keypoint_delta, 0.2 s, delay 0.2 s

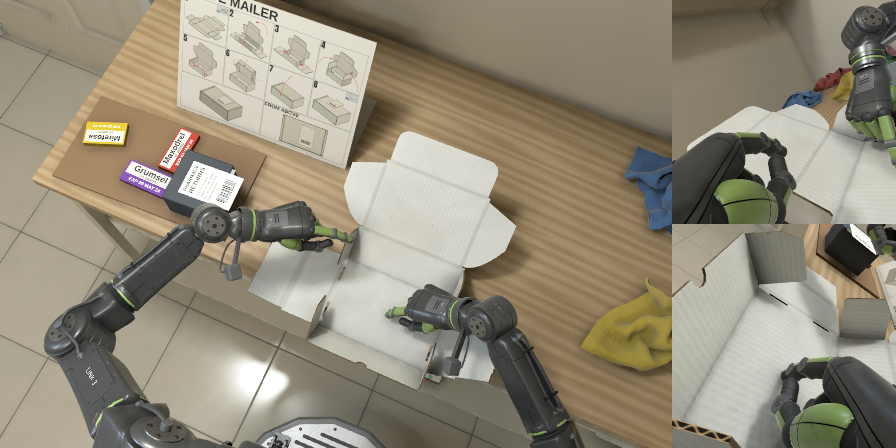R 165 1246 279, 0 100 -5, -85 3 53, 0, tips 33 78 95, 29 110 122, 5 40 64, -10 38 58, -22 38 54. L -31 1153 414, 53 84 -8, -83 51 -24, 0, tips 32 -78 95, 29 -110 122, 5 -40 64, -10 -37 59, -22 -37 55. Base. Camera 2058, 0 93 37, 100 0 0

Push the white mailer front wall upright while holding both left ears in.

R498507501507499494507500495i498493502m500500500r500500501l500500500 L499493490501500494502500494t500500501i500500500m500500500r500500500l500500500 B500500500
